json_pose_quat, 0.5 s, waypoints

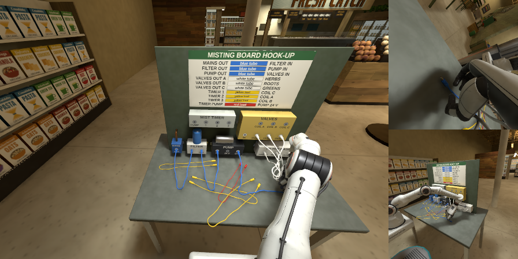R 521 -335 809, 2 36 -93, -100 -1 -2, 15, tips 24 41 155, 24 93 157, 9 61 105, -14 57 94, -30 55 85. Base. Camera 30 157 1584, 80 3 -59, 4 -100 0
{"arm": {"position": [0.521, -0.335, 0.809], "rotation": [0.136, -0.699, 0.692, 0.121], "gripper": 0.015, "thumb": [0.024, 0.041, 0.155], "index": [0.024, 0.093, 0.157], "middle": [0.009, 0.061, 0.105], "ring": [-0.014, 0.057, 0.094], "little": [-0.030, 0.055, 0.085]}, "base": [0.000, 0.000, 0.000]}

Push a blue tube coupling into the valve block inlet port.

{"arm": {"position": [0.513, -0.350, 0.806], "rotation": [0.000, -0.822, 0.565, -0.071], "gripper": 0.022, "thumb": [0.024, 0.036, 0.155], "index": [0.024, 0.097, 0.157], "middle": [0.009, 0.062, 0.105], "little": [-0.030, 0.056, 0.084]}}
